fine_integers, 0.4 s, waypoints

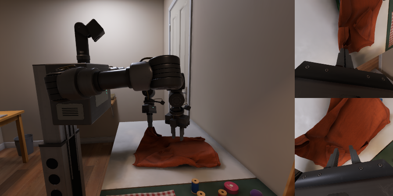R 524 -70 122, 6 13 -99, 82 -57 -3, 32. L 383 95 126, 3 -34 -94, -41 -86 30, 2. Base. Camera 403 -848 468, -3 98 -18, 100 3 -2
52443,-6964,12169,-27005,-14063,-1771,3249,38346,9499,12613,27459,-5821,1484,183,0,0,0

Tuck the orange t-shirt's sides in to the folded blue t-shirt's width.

43727,-5288,9553,-28775,-9432,-474,2949,38342,9512,12618,27449,-5824,1483,0,2,0,-4
